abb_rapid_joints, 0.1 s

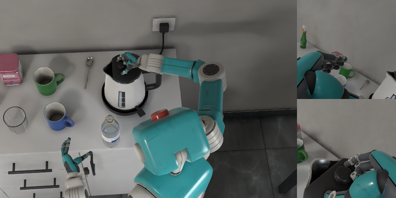R joints 58 63 -78 82 -128 20 -95, 437 -251 234, 33 55 -77, 86 -52 0, 29, tips 10 4 82, 10 58 83, 4 29 49, -7 26 43, -14 25 40. L joints -6 43 -15 127 49 -20 64, 315 70 308, 23 -93 -28, -97 -20 -12, 63, tips 10 8 81, 14 -69 82, 3 -70 83, -8 -70 80, -19 -69 68. Torso joints 521. Camera -133 352 1745, 25 -34 -91, -75 -65 4
T_ROB_R: MoveAbsJ [57.6,62.9,-77.9,82.1,-128.5,19.8,-94.9], vmax, fine, tool0;
T_ROB_R: g_MoveTo 29.1;
T_ROB_R: Set_thumb [10.0,4.3,82.3];
T_ROB_R: Set_index [10.0,57.6,82.8];
T_ROB_R: Set_middle [4.0,29.0,49.3];
T_ROB_R: Set_ring [-6.7,26.2,43.2];
T_ROB_R: Set_little [-14.3,25.4,39.5];
T_ROB_L: MoveAbsJ [-6.0,42.6,-15.4,127.3,49.3,-20.4,63.7], vmax, fine, tool0;
T_ROB_L: g_MoveTo 63.4;
T_ROB_L: Set_thumb [9.9,7.6,81.4];
T_ROB_L: Set_index [13.9,-69.4,82.1];
T_ROB_L: Set_middle [2.6,-69.7,82.7];
T_ROB_L: Set_ring [-8.3,-70.3,80.2];
T_ROB_L: Set_little [-18.6,-68.6,67.6];
Set_torso [520.9];

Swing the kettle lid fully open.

T_ROB_R: MoveAbsJ [57.6,63.0,-77.9,82.2,-128.5,19.8,-94.9], vmax, fine, tool0;
T_ROB_R: g_MoveTo 18.9;
T_ROB_R: Set_thumb [10.0,12.9,82.3];
T_ROB_R: Set_index [9.9,48.6,82.8];
T_ROB_R: Set_middle [4.7,29.0,49.0];
T_ROB_R: Set_ring [-6.8,26.3,43.0];
T_ROB_R: Set_little [-14.1,25.4,39.8];
